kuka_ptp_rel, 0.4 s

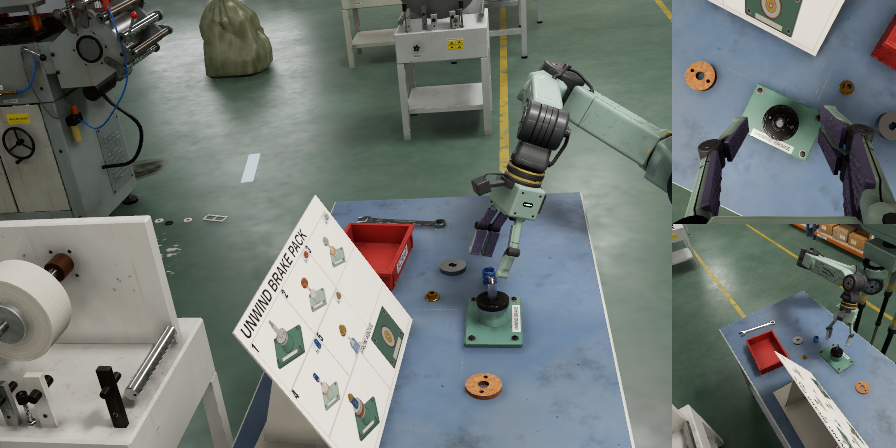R joints 41 109 -66 129 -82 86 64, 596 211 133, 35 20 -92, 50 -87 0, 76. Torso joints 576. Base. Camera 453 1423 830, 29 -85 -44, -96 -26 -13

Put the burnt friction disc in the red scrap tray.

PTP_REL {A1 -0.84, A2 -4.10, A3 -6.56, A4 4.26, A5 -7.78, A6 -2.45, A7 3.28}
